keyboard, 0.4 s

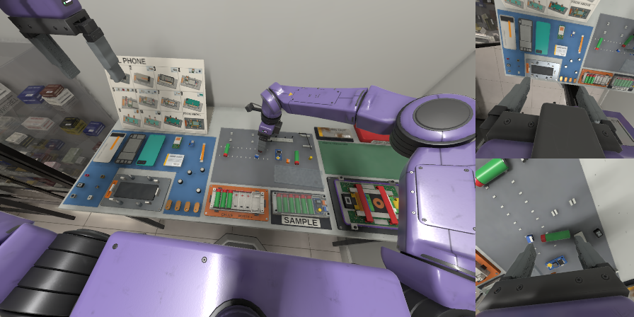R 114 527 418, 0 100 0, 42 0 91, 78. L -300 183 327, 0 100 0, 99 0 -12, 94. Base. Head 7 58. Camera 1382, 0 85 53, 100 0 0

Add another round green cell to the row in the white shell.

R> f1
